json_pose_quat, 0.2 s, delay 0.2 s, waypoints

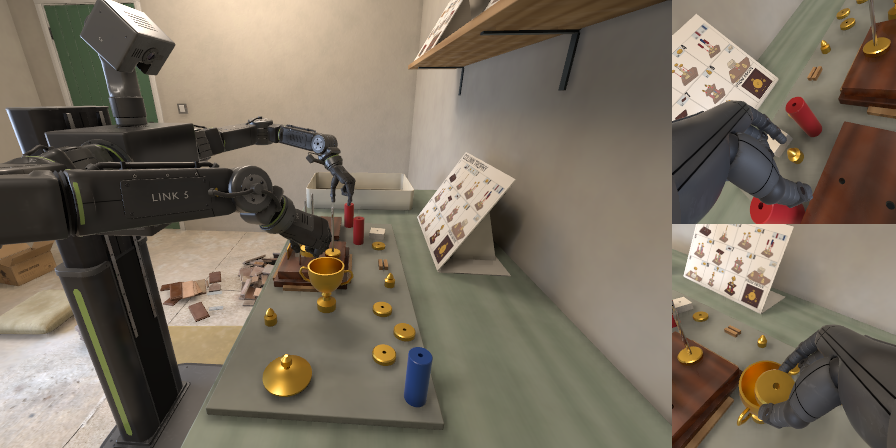R 486 -174 173, -6 49 -87, 99 13 0, 25, tips 13 11 105, 13 60 105, 5 38 53, -8 36 47, -18 35 43. L 522 267 130, -7 -10 -99, -83 56 0, 33, tips 13 -8 105, 13 -71 106, 5 -37 62, -8 -34 56, -18 -33 50. Base. Camera 567 -709 440, -6 93 -37, 100 6 0
{"right": {"position": [0.486, -0.174, 0.173], "rotation": [0.191, -0.637, -0.727, -0.171], "gripper": 0.025, "thumb": [0.013, 0.011, 0.105], "index": [0.013, 0.060, 0.105], "middle": [0.005, 0.038, 0.053], "ring": [-0.008, 0.036, 0.047], "little": [-0.018, 0.035, 0.043]}, "left": {"position": [0.522, 0.267, 0.130], "rotation": [0.054, 0.470, -0.880, 0.030], "gripper": 0.033, "thumb": [0.013, -0.008, 0.105], "index": [0.013, -0.071, 0.106], "middle": [0.005, -0.037, 0.062], "ring": [-0.008, -0.034, 0.056], "little": [-0.018, -0.033, 0.050]}, "base": [0.000, 0.000, 0.000]}

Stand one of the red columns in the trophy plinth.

{"right": {"position": [0.440, -0.045, 0.219], "rotation": [0.204, -0.594, -0.761, -0.160], "gripper": 0.011, "thumb": [0.014, 0.024, 0.103], "index": [0.014, 0.047, 0.102], "ring": [-0.008, 0.036, 0.048], "little": [-0.018, 0.034, 0.043]}, "left": {"position": [0.548, 0.325, 0.140], "rotation": [0.002, 0.498, -0.867, 0.002], "gripper": 0.034, "thumb": [0.013, -0.007, 0.105], "ring": [-0.008, -0.033, 0.056]}, "base": [0.001, -0.001, -0.001]}
